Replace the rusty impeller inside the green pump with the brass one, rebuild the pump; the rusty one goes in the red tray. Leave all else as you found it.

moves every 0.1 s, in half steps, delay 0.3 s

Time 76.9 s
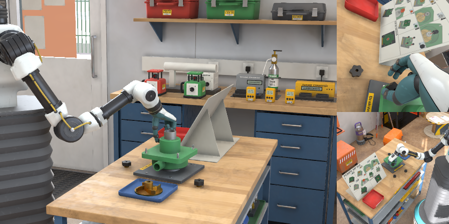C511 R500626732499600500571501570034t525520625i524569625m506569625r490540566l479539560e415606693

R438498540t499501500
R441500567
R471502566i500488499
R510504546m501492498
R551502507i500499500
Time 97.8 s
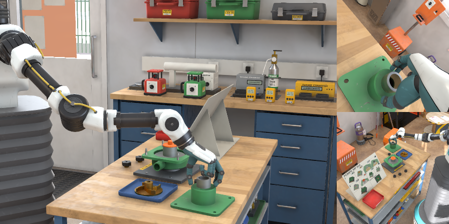C511 R532634629500600499600500497063t515508624i524586625m506586625r490541566l478539560e428581645

R490430528
R481430555
R472448583
R465470602
R461486614
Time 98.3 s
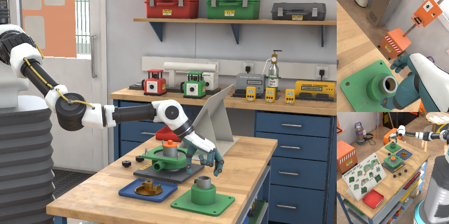C511 R531624633500600499600500497070t515504624i524589625m506589625r490541566l478539560e427579641

R463488614
R465488615
R463488614501498503500
R463488614
R463488614
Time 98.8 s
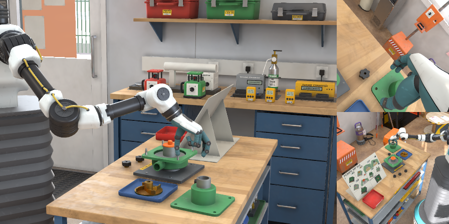C511 R522617658500600499600500497071t515504624i524590625m506590625r490541566l478539560e421584640

R465490615
R466490613
R466488611
R467490603
R474492582
